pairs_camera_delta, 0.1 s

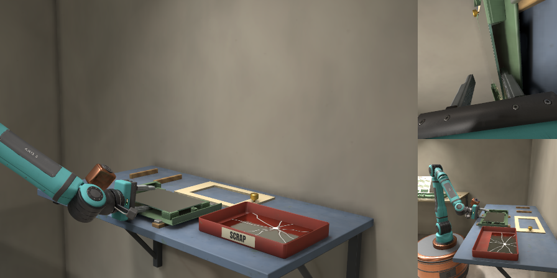R -181 179 1529, 66 3 75, -11 99 6, 50. Base. Camera 492, 1 -99 -17

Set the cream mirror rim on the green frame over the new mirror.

position x=-8 y=+1 z=-10 | base forward=+0 left=+0 turn_left=+0.0
